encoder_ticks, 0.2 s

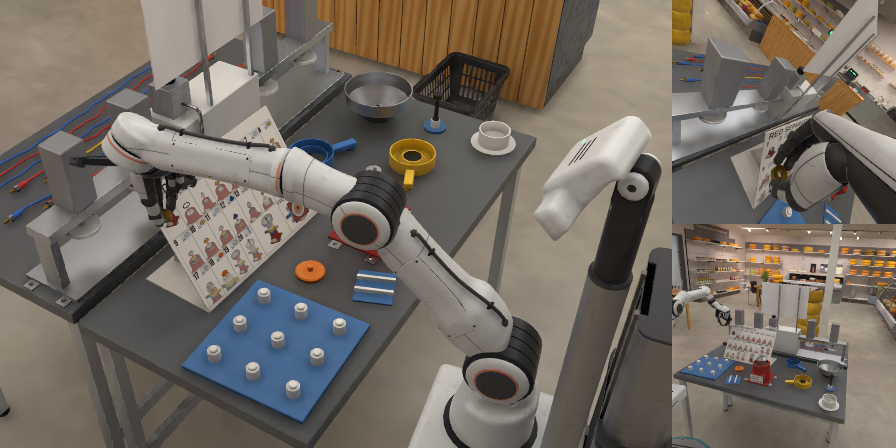R joints -3 37 54 -66 96 49, 777 -90 1048, 0 -1 -100, 31 -95 1, 23, tips 22 42 176, 33 85 178, 8 88 178, -14 61 80, -32 59 72. Torso joints 424. Base. Camera -19 950 2086, 29 -71 -65, -93 -38 0
2017,2467,2660,1301,3142,2602,23,22,42,176,33,85,178,8,88,178,-14,61,80,-32,59,72,424,0,0,2048

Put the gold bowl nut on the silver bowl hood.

2071,2346,2821,1400,2964,2539,8,23,51,174,33,81,177,9,83,176,-14,61,80,-31,59,72,424,0,0,2048
